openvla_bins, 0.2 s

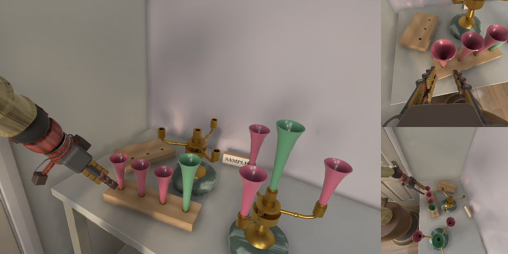R -242 149 720, 32 57 76, 78 30 -55, 47. Base. Camera 579, 7 -88 -47

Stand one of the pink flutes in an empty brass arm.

128 129 129 127 128 127 91 128 128 128
